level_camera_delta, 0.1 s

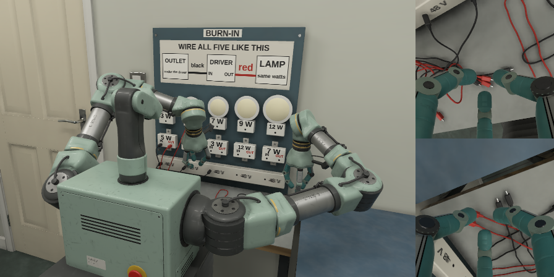R 328 450 959, 5 99 11, -95 8 -29, 24, tips 0 -20 147, 17 10 147, -17 10 147. L -39 402 1057, 2 90 43, 98 7 -20, 24, tips 0 20 146, 17 -10 146, -17 -10 147. Base. Camera 583, 1 28 96, 100 -2 0

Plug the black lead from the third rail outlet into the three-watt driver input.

R500500500500500500501t500500500i500501500m500501500 L466504501483532512499t500500500i500500500m500501499 B500500500
